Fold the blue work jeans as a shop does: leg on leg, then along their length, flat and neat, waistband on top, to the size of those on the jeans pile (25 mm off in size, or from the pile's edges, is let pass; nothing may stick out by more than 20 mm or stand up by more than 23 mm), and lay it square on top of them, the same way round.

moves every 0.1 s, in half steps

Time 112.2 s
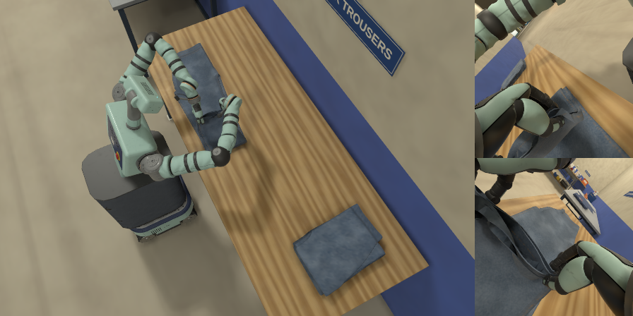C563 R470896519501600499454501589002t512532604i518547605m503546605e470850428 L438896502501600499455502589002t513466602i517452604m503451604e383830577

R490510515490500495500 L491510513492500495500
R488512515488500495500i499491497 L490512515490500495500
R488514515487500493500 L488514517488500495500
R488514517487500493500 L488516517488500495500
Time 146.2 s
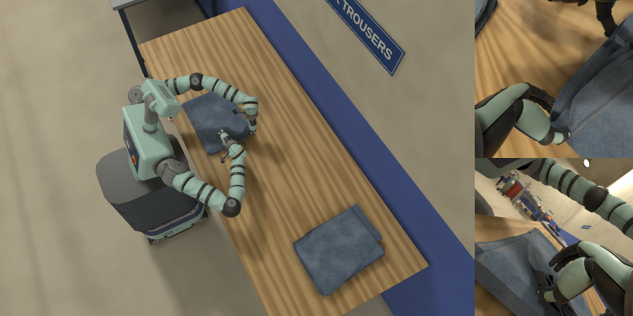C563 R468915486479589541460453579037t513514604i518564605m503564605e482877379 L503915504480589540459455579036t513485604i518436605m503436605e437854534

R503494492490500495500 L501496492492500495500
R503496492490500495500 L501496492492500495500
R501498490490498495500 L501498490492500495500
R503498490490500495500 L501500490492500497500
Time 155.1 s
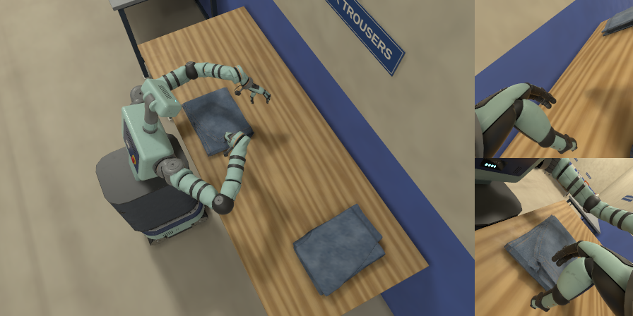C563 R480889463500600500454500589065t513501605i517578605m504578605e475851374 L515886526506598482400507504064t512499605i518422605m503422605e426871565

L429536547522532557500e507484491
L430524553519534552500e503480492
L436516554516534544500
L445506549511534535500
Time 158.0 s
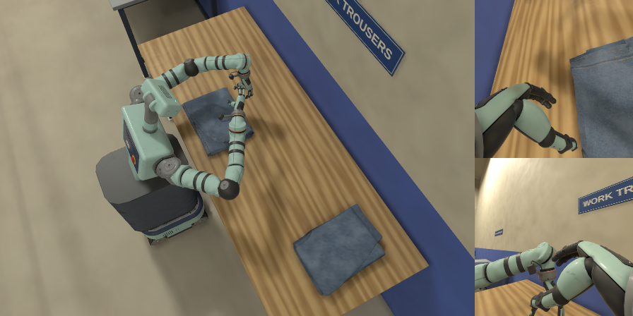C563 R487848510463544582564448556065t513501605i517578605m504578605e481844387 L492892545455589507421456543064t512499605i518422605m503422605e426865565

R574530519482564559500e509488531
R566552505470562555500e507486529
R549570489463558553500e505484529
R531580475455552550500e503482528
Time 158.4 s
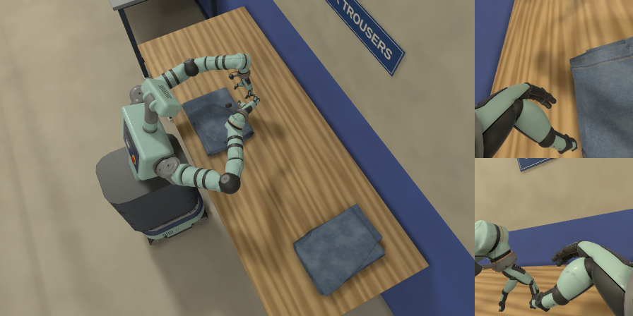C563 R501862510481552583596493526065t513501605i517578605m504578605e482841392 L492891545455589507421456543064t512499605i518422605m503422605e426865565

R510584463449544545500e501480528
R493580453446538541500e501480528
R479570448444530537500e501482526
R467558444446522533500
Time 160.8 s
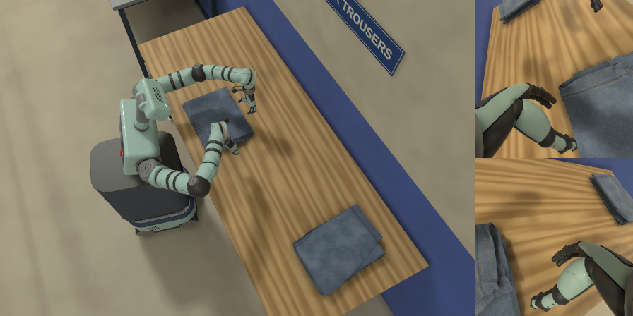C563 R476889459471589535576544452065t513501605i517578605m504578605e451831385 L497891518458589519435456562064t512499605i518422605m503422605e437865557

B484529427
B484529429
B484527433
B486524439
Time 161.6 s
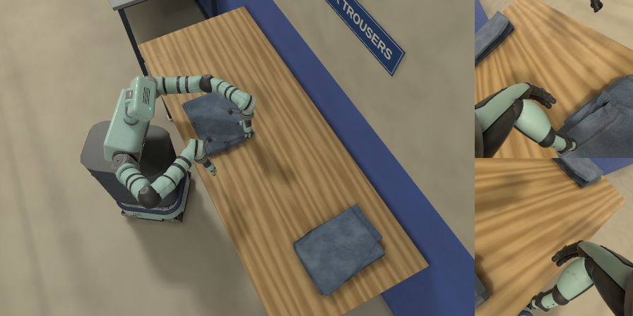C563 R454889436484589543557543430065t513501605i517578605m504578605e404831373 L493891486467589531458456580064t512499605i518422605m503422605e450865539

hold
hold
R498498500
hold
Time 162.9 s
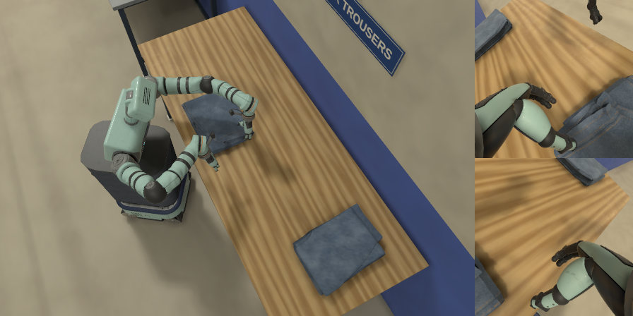C563 R459891444486588545556545430065t513501605i517578605m504578605e410831380 L494893485463588531460455580064t512499605i518422605m503422605e450865538

R521512554507504495500 L498510504502500504500
R523514555506504497500 L498510502499498506500
R523516555508504497500 L498512504499498506500
R523518555509504495500 L499514506501498506500
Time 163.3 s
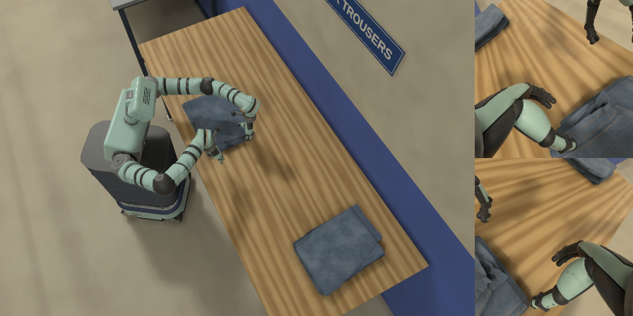C563 R464895457489586550555547431065t513501605i517578605m504578605e417833388 L494896486459586531461453579064t512499605i518422605m503422605e450867537

R521518552509504495500 L497516506501498508500
R519518548508504497500 L497518506499498508500
R516520546508504497500 L498518504499498506500
R512522541509506495500 L498518504501498506500
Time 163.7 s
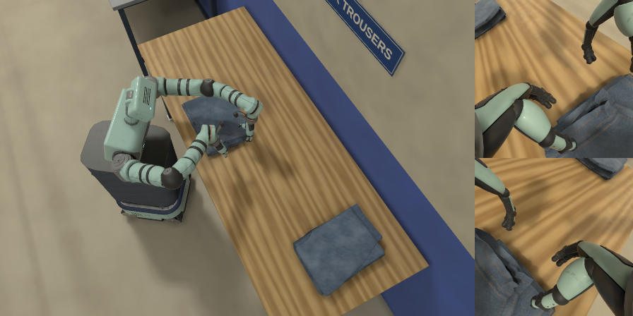C563 R469900468492583555554550432065t513501605i517578605m504578605e423836397 L494901487453583530463450578064t512499605i518422605m503422605e450869535

R511522535507506495500 L495520506501498508500
R507522529507504495500 L495520506499498508500
R502522524509504495500 L495520506499498506500
R498522518508504497500 L493520505501500506500
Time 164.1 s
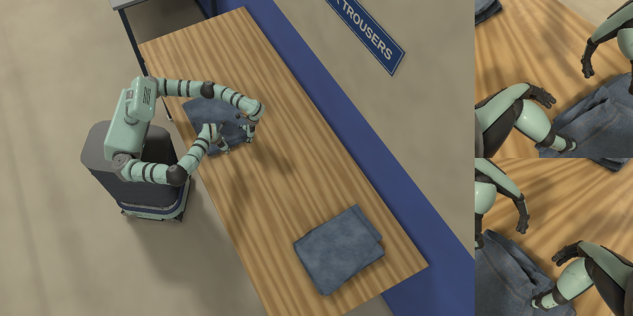C563 R471906475497580560553552433065t513501605i517578605m504578605e427840401 L494906488448580530464448578064t512499605i518422605m503422605e450871534

R495522512506502499500 L493520505501500506500
R493522507504502500500 L494522503
R495522508 L493522505504500500500
R495522508502500500500 L493520507
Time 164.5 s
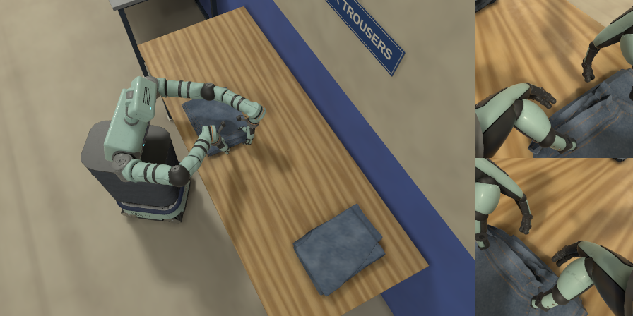C563 R470911478498578562552554434065t513501605i517578605m504578605e428843402 L494911489446578531466446577064t512499605i518422605m503422605e450874534

R495520506504500500500 L493520505502500500500
R496520504 L493518505
R496518502502500502500 L493518505502500500500
R496516502 L493516505
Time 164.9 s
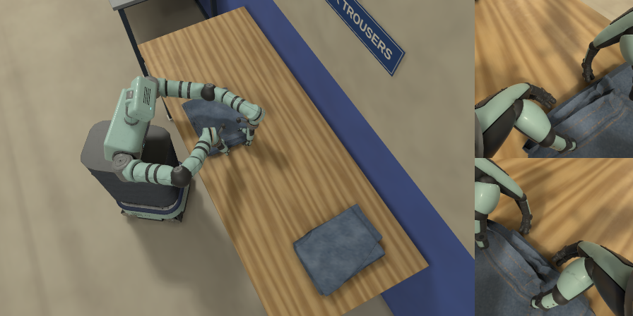C563 R470916479497577564551556435065t513501605i517578605m504578605e430846402 L493916490445577532466444576064t512499605i518422605m503422605e450877535

R498512500 L494512503502500500500
R498504500
hold
hold
hold
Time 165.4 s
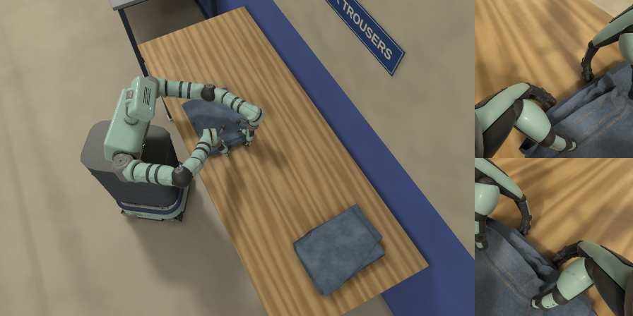C563 R470918479497577564551556435065t513501605i517578605m504578605e430847402 L493918491445577533467444576064t512499605i518422605m504423605e450878535

R498498500
L494498499
hold
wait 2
R498496502502500500500m499499501 L496496504
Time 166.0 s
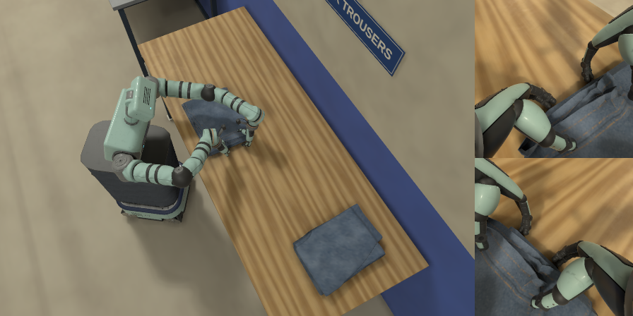C563 R470918479497577564551556435064t513501605i517578605m504578605e430847402 L493918490445577533467444576063t512499605i518422605m503423605e450878535

R497498506 L493496505m500499500
R497498508 L493498505502500502500
R497498508502500502500m500501500 L493498505
R497498506 L493496507
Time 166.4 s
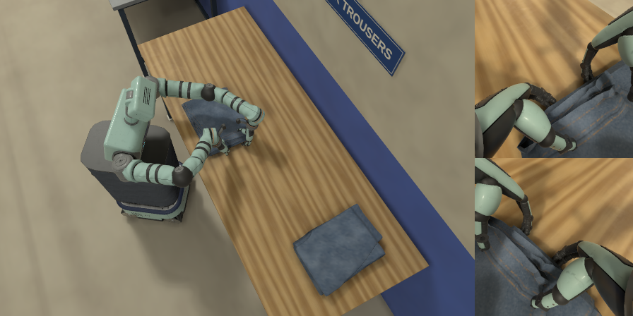C563 R470918480496576565551557436064t513501605i517578605m503577606e430848403 L492918491445576534467443575064t512499605i518422605m504423605e450878536

R495498506 L493496507502500500500
R495498508 L493498507
R495498508502500500500 L493498507
R495498508m500502500 L493496507
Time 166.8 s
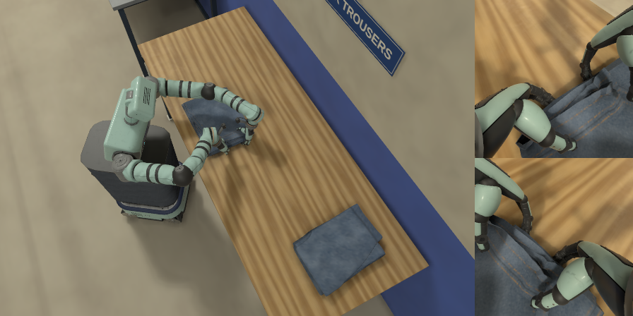C563 R469918481496576565550558436064t513501605i517578605m503577605e431848404 L491918493444576534467442575064t512499605i518422605m504423605e450879538

R495498508 L491496507502500500500
R493498507 L491498509
R493498507502500502500m500501500 L493498509
R493496509i500499500 L493496509m499499501
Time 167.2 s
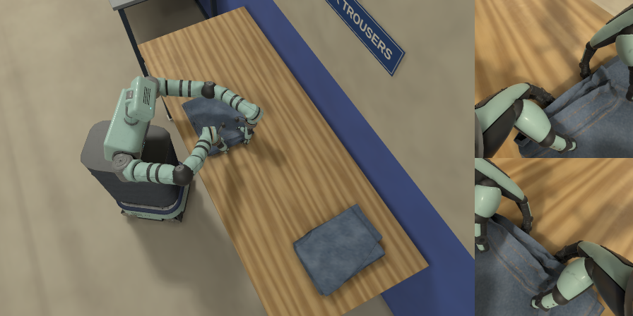C563 R468918483496575566550559436065t513501605i517578605m504578605e431848405 L491918494445576535467442574064t512499605i518422605m504422605e450879540

R495496510 L493494509
R495494510 L493492509
R493490507i501499500 L493492507
R493488507 L493490507m500501500
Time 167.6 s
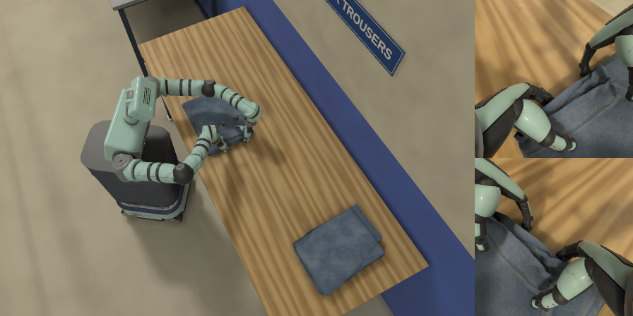C563 R468917485495575566550559436065t513501605i518578605m504579605e431847406 L490917496444576535467442574065t512499605i518422605m503421606e450879543

R493488507 L493488507i500501500
R493488505m500499500 L493488507
R495490506 L493488505m501501500
R495488506i499499501 L493488505m501501500
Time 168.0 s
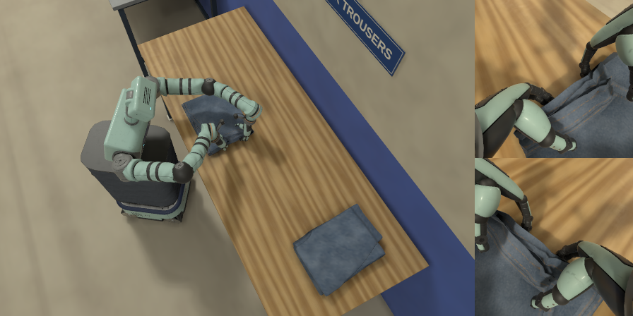C563 R467916486495575566550559436065t513501605i518578605m504579605e431846407 L489916497444576535467442574064t512499605i518422605m503422606e450878545

R496488504 L493488505
R496492502m500499500
hold
Ri500499500m500498500 Li500501501
hold
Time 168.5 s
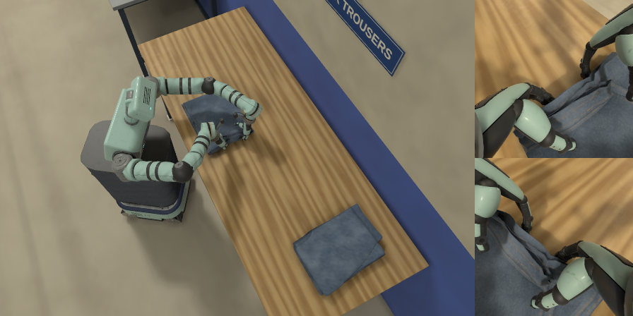C563 R467914487495575566550559436064t513501605i518577606m504578605e431845407 L489915498444575535467442574064t512499605i518422606m504422606e450877546

Ri500499499
R496492502 L496490502502500500500
R496486502m499499500 L496486502i500502500
R498484502502500500500 L496484502502500502500
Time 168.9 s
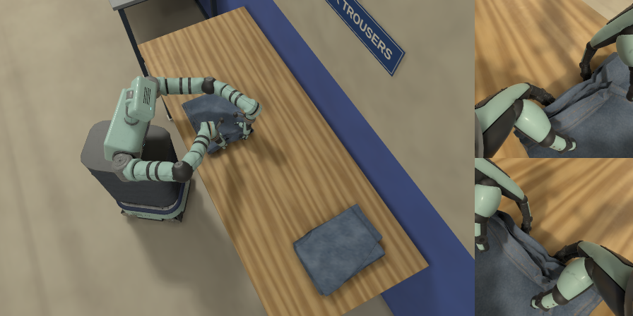C563 R466913487495575566550559437064t513501605i518577605m503577605e430845407 L489913498444575536467441574064t512499605i518423606m504422606e450876546

R498486502 L496484502i500501499
R496488502502500502500 L496486504502500500500
R496488502 L496488504
R496486504502500500500 L496488504502500500500
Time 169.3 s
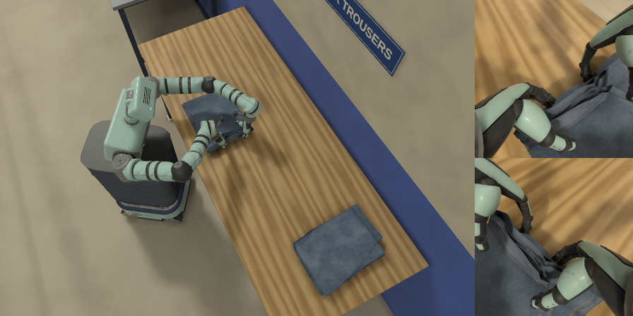C563 R466911487494574567549560437063t513501605i518577605m503577605e430844407 L488911499443574536468440573064t512499605i518423605m504422606e450875545

R496486504502500500500i500500501m501500500 L496486504
R496488502502500502500 L494486503502500500500i500499500
R496490502502500502500 L494488503504500502500
R496492504504500502500 L496492504
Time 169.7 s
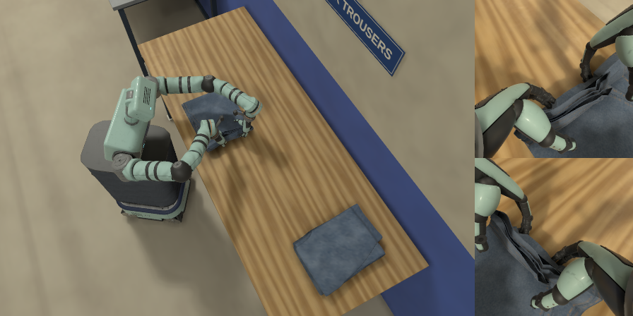C563 R466909488493573568548562438064t513501605i518577606m504577605e430843407 L488909500443573538469438572064t512499605i518422605m504422606e450873545

R495494506 L496494504502500500500
R495496506 L493496507502500500500
R495498508502500500500 L491498509502500500500
R493502509 L491502509502500500500
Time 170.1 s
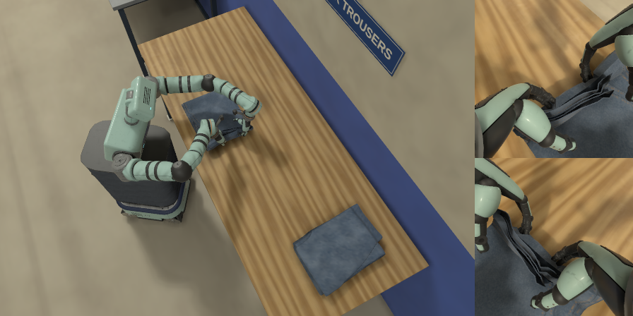C563 R465909490493572569548564439064t513501605i518577606m504577605e430843407 L487909501442572539469437571064t512499605i518422605m504422606e450873547

R493502509502500502500 L493502509502500500500
R493504509i500500499 L493504511
R491504511m500501500 L491504511502500500500
R491506513 L491504511
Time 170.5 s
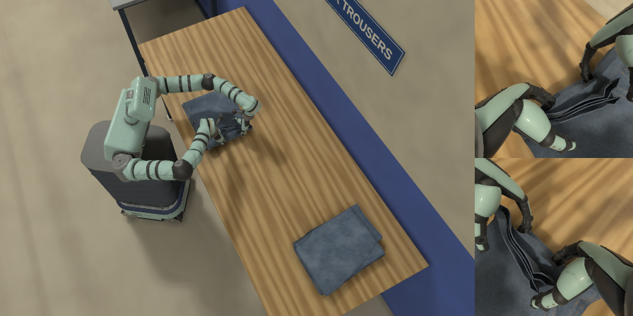C563 R464910492492571570547564440064t513501605i518578605m504578605e431844409 L486910504442571540469436570064t512499605i518422605m504422606e449873549

R493506511 L491506511
R495504506m499500500 Li500501501
R496500502
hold
hold
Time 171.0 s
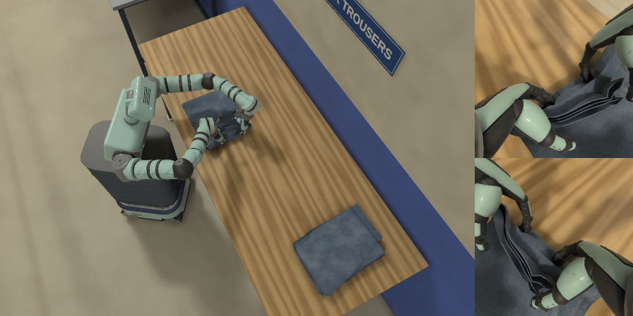C563 R463911493492571570547564440064t513501605i518578605m503578605e431845410 L485911505442571540469436570064t512499605i518423606m504422606e449874551

Ri500500501
hold
Rm500499501
hold
Li500500499
Rt500498500i500502500m499501500 Lt500502500i500498499m499498499
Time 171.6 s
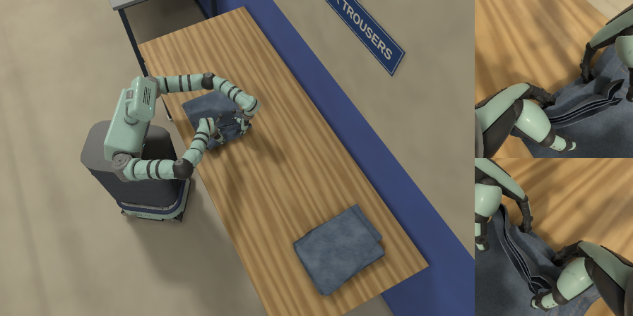C563 R463911493492571570547564440064t513501605i518578606m504578606e431845410 L485911505442571540469436570064t512499605i518422605m504422606e449874551

R500496504t500492500i500509500m499508500 L496496504498500500500t500508500i500491500m499492500
R501494506498498498500t500492500i500510499m499511500 L497494506496500500500t500508500i500490500m500491500
R501494508496498496500i501509498m500510499 L497494506496500498500i500492498m500494500
R501496508496498496500 L495494506496500498500
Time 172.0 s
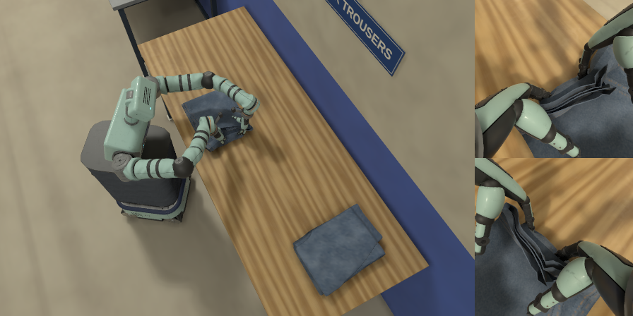C563 R464911495493573568549562439081t513493604i518589604m503589605e431844412 L485911506443573538468438572080t512507604i518411604m503414605e449875553

R499496508494498495500t500499500 L495496508492500497500
R495496508491498491500 L495496508488500495500i500501501
R493498507489498489500i500499500m500499500 L493498507486500495500i500503502
R493498507487496491500m500498500 L493498507484500494500
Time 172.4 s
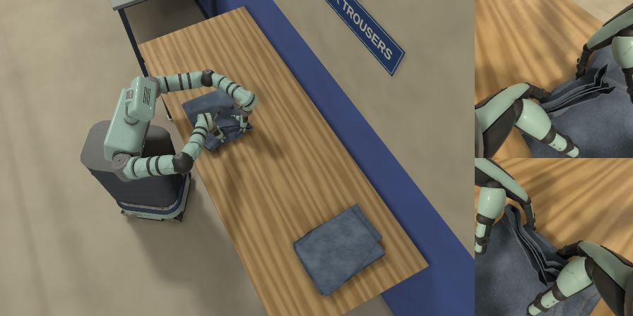C563 R464911496496578562554554436081t513492604i518590604m503590605e431842416 L485911507446578531466446577080t512507604i518412604m503413605e447877558

R495500508487496489500i500498501m501497501 L493498507485500492500
R495500506485498486500i500498501m501497501e492478537 L493500507483498492500i500501500
R493502505485498486500i500497501m501497501e481456552 L495502506481500492500
R493502505485496486500i500497501e472448561 L495502506481500492500
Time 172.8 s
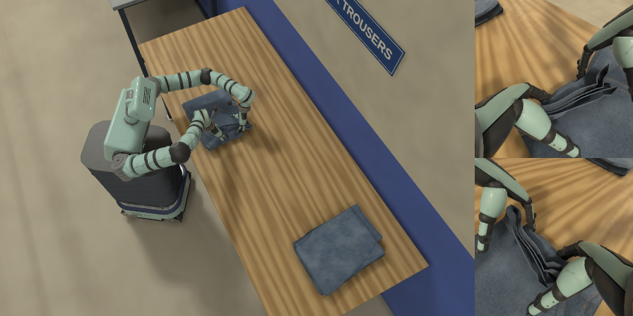C563 R463912497503584553560541432081t513492604i518587605m504588605e428835425 L484912508451585520463459584080t512507604i518416606m503413605e445882565

R494502503483496486500i500497500m500498500e467452567 L493504505481500492500
R496506504483498486500m500498500e465460571 L493506505483500492500i500497499
R496506504485498486500i500498501e463466573 L496506504483500492500i500496499
R496508502485498486500i500498501e461474572 L496508502480500494500i500495498
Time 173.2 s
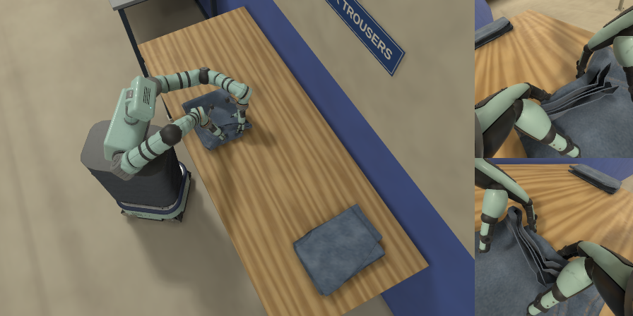C563 R463914498511590543565526429081t513492604i518586605m504586605e419824440 L484914509457590507461474588080t512507604i518415605m503413605e441888571

R496504500489498491500i500496501e473488552 L496506502486500495500
Ri500496501
hold
Li500497498
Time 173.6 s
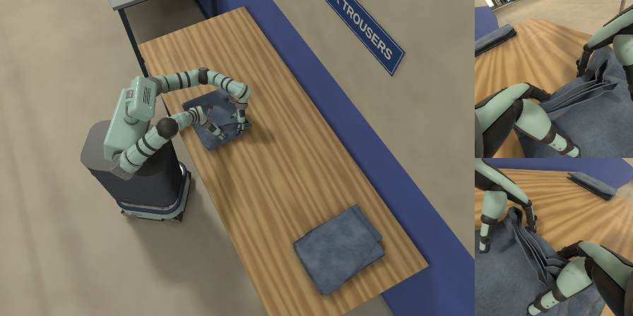C563 R463915498513591540566522428079t513492604i517583606m504586605e415822447 L484915509458591504460478589080t512507604i518415605m503413605e440891573

Li500496498
R498498500500500498500i500498500m500501500 Li500496498
R498498500 Li500496498
Li500496498
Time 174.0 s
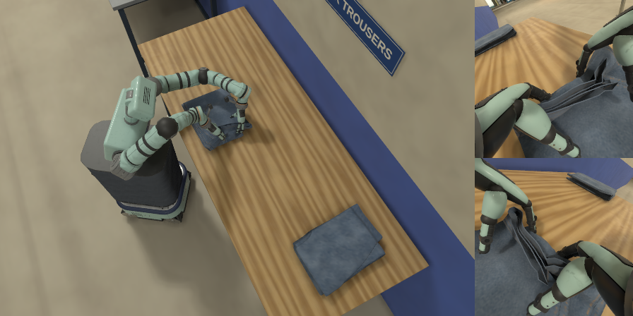C563 R463915498514591540566521428079t513492604i517582606m504586605e415822447 L484915509458591504460478589080t512507604i517414605m503413605e440890573

L498496498i501495497
Ri500498501 Li501495497
Ri500497501 Li501495497
Li500495497
Li500495497
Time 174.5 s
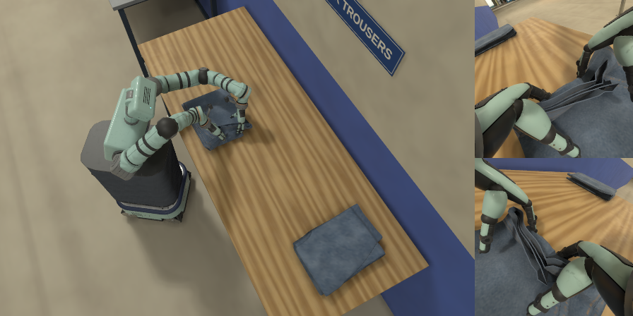C563 R463915498514591540566521428079t513492604i517582606m504587605e415822447 L484915509458591504460478589080t512507604i518411604m503413605e440890572

Rt500501500 Lt500499500i500498499
R498498498t500506500i500497500m500495500 L498498498t500494501i500505501m500505500
R500498496i500498499 L499498494t500494500i500506501
R503498494t500505500m500495500 L501498492t500495500i500504500m500505500
R503498492t500505500i501498499m500495500 L501498492t500497500i500500499m500505500
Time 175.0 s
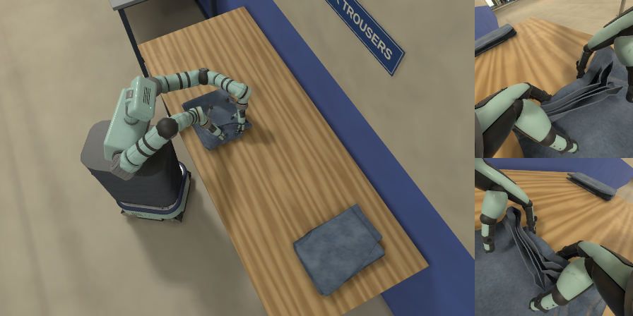C563 R463915497514591540566522428070t513498604i517580605m504583605e415822447 L484915508458591504460478589070t513501605i518419607m503418605e440890572

R503498492t500506500i501495500m500495500 L499498492t500496500i500498499m500505500
R503498494t500506500i500494500m500495500 L499498492t500496500m500505500
R503498494t500505500i500494500m500495500 L501498492t500496500m500505500
R503498492t500505500i500494500m500495500 L501498492t500496500i500492498m500505500
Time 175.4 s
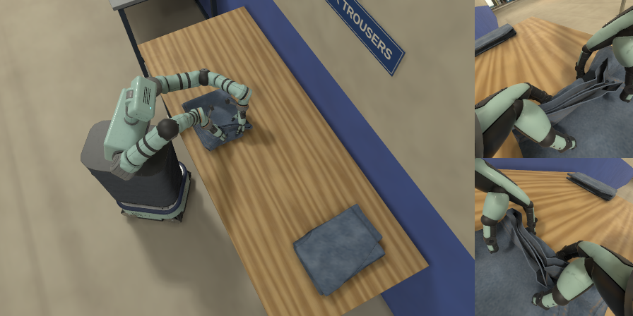C563 R465915496514591540566522428058t513505604i518575605m504577605e416822446 L485916507458591504460478589062t513497605i517421607m504424605e441891570

R501498492t500505500i500494500m500495500 L501498492t500496500m500505500
R501498492t500505500i500494500m500495500 L501498492t500496500m500505500
R503498494t500504500i500495500m500495500 L501498492500500500500t500496500m500505500
R503500494t500504500i500495500m500495500 L501498492t500496500m500505500
